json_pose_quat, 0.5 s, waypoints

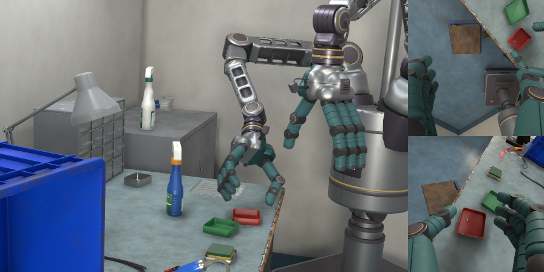R 805 199 93, 49 66 -57, 87 -42 26, 97, tips 0 -64 232, 37 62 235, 0 62 235, -37 62 234. L 752 414 274, 0 0 -100, 0 -100 0, 202, tips 0 120 232, 37 -117 234, 0 -117 234, -37 -117 234. Camera 1766 1417 578, -53 -83 -20, -85 53 5
{"right": {"position": [0.805, 0.199, 0.093], "rotation": [0.138, -0.717, -0.522, -0.440], "gripper": 0.097, "thumb": [0.000, -0.064, 0.232], "index": [0.037, 0.062, 0.235], "middle": [0.000, 0.062, 0.235], "ring": [-0.037, 0.062, 0.234]}, "left": {"position": [0.752, 0.414, 0.274], "rotation": [0.001, 1.000, 0.000, -0.001], "gripper": 0.202, "thumb": [0.000, 0.120, 0.232], "index": [0.037, -0.117, 0.234], "middle": [0.000, -0.117, 0.234], "ring": [-0.037, -0.117, 0.234]}}

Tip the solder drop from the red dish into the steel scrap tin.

{"right": {"position": [0.806, 0.198, 0.089], "rotation": [0.138, -0.717, -0.522, -0.441], "gripper": 0.118, "thumb": [0.000, -0.075, 0.232], "index": [0.037, 0.072, 0.235], "middle": [0.000, 0.072, 0.235], "ring": [-0.037, 0.072, 0.234]}, "left": {"rotation": [0.000, 1.000, 0.000, 0.000]}}
